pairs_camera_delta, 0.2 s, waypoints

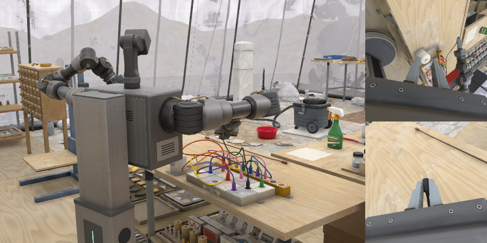R 201 77 2174, -11 41 90, 99 12 7, 13. L -266 -105 2106, 62 77 15, 79 -62 -5, 24. Base. Camera 659, -2 -98 -21

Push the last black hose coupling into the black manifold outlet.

R: position x=+7 y=-36 z=-28 rotation rx=-3.9 ry=+4.5 rz=+11.7 grip=-13 | L: position x=+0 y=+0 z=+0 | base forward=+0 left=+0 turn_left=+0.0
